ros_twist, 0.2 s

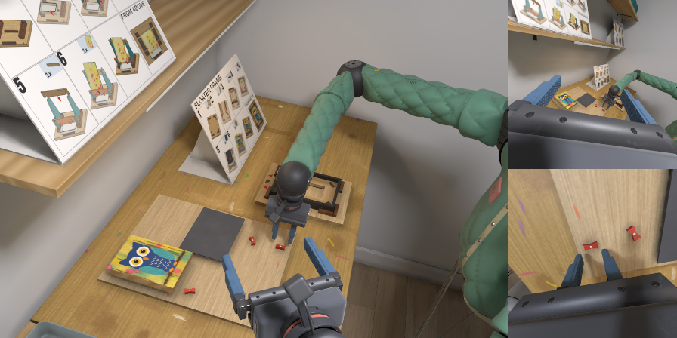R 613 -35 45, 0 0 -100, 100 0 0, 35. L 568 486 507, 56 -83 -7, -82 -56 6, 110. Base. Camera 504 957 1008, 17 -78 -60, -95 -28 10

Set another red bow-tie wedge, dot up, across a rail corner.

right_twist: {linear: {x: 0.000, y: 0.006, z: -0.050}, angular: {x: 0.00, y: 0.00, z: 0.00}}
right_gripper: {position: 0.035}
left_twist: {linear: {x: 0.000, y: 0.000, z: 0.000}, angular: {x: 0.00, y: 0.00, z: 0.00}}
left_gripper: {position: 0.110}
cmd_vel: {linear: {x: 0.000, y: 0.000}, angular: {z: 0.00}}
